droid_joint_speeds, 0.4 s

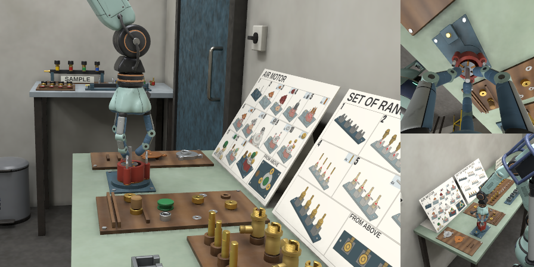R joints -5 13 126 -2 33 68, 360 29 79, 0 -1 -100, 47 -88 0, 26, tips 0 -21 147, 18 10 147, -18 10 147. Torso joints 277. Base. Camera 225 -1052 364, 27 94 -22, 96 -26 4

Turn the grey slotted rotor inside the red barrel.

[0.00, 0.00, 0.00, 0.00, 0.00, 0.00, 0.93, 0.000, 0.023, 0.000, -0.021, -0.011, 0.000, 0.021, -0.013, 0.000, 0.000, 0.000, 0.000, 0.000]
